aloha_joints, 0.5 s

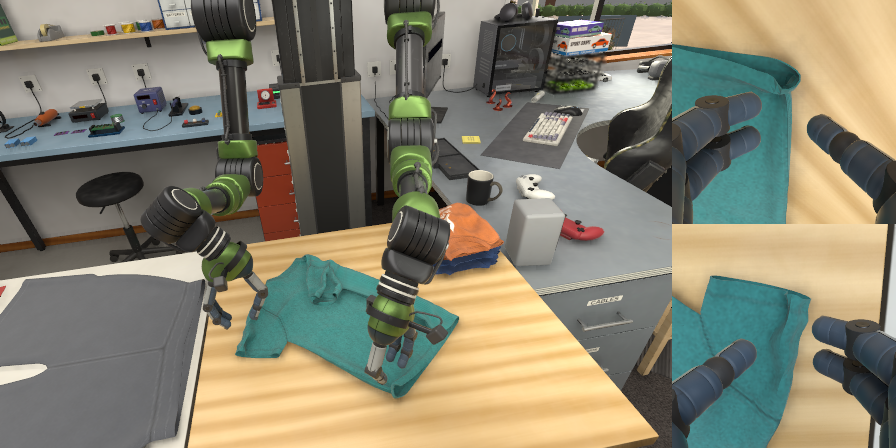R joints 14 15 98 44 -109 85, 571 -262 84, 19 1 -98, 5 -100 0, 34, tips 0 -26 145, 12 25 146, -12 25 147. L joints -16 40 54 24 -58 143, 732 -7 69, 4 -3 -100, 69 -73 5, 28, tips 0 23 146, 12 -22 147, -12 -22 147. Torso joints 621. Base. Camera 1134 -121 632, -83 9 -55, 15 99 -7
[-0.277, 0.702, 0.948, 0.418, -1.015, 2.496, 0.22, 0.000, 0.023, 0.146, 0.012, -0.022, 0.147, -0.012, -0.022, 0.147, 0.245, 0.256, 1.706, 0.767, -1.906, 1.487, 0.27, 0.000, -0.026, 0.145, 0.012, 0.025, 0.146, -0.012, 0.025, 0.147, 0.621, 0.000, 0.000, 0.000]

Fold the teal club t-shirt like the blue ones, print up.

[-0.282, 0.708, 0.934, 0.412, -1.002, 2.506, 0.22, 0.000, 0.023, 0.146, 0.012, -0.022, 0.147, -0.012, -0.022, 0.146, 0.264, 0.315, 1.594, 0.759, -1.921, 1.405, 0.28, 0.000, -0.026, 0.145, 0.012, 0.026, 0.146, -0.012, 0.025, 0.147, 0.621, 0.000, 0.000, 0.000]
